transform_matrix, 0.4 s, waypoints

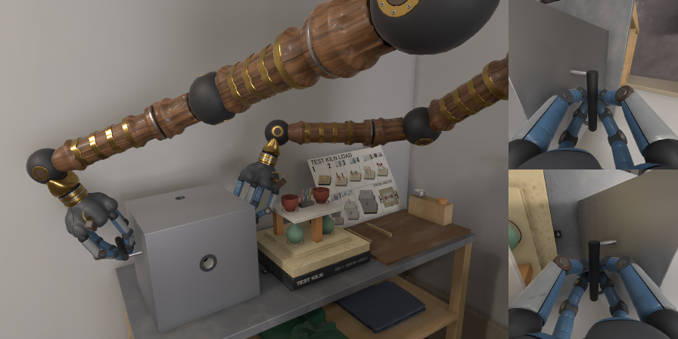R 725 170 181, 0 45 -89, 71 63 32, 7, tips 0 -13 177, 14 2 176, 2 14 176, -11 -1 176. L 727 533 181, 0 -45 -89, -70 63 -32, 6, tips 0 13 177, 12 -1 177, 2 -12 177, -10 1 176. Base. Camera -170 613 600, 85 -46 -26, -49 -87 -5
right matrix: -0.705 0.710 -0.003 0.725 0.631 0.629 0.454 0.170 0.324 0.318 -0.891 0.181; gripper: 0.007; thumb: 0.000 -0.013 0.177; index: 0.014 0.002 0.176; middle: 0.002 0.014 0.176; ring: -0.011 -0.001 0.176
left matrix: -0.711 -0.704 -0.001 0.727 -0.627 0.633 -0.455 0.533 0.320 -0.323 -0.891 0.181; gripper: 0.006; thumb: 0.000 0.013 0.177; index: 0.012 -0.001 0.177; middle: 0.002 -0.012 0.177; ring: -0.010 0.001 0.176
base: 0.000 0.000 0.000

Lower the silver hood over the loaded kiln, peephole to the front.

right matrix: -0.704 0.710 0.001 0.726 0.633 0.627 0.455 0.168 0.323 0.321 -0.890 0.204; gripper: 0.000; thumb: 0.000 -0.002 0.170; index: -0.001 -0.002 0.166; middle: -0.001 -0.003 0.166; ring: 0.004 0.001 0.166
left matrix: -0.710 -0.704 0.002 0.727 -0.628 0.633 -0.453 0.535 0.318 -0.323 -0.891 0.204; gripper: 0.000; thumb: 0.000 0.001 0.170; index: -0.008 0.000 0.164; middle: -0.001 0.007 0.165; ring: 0.007 -0.001 0.165
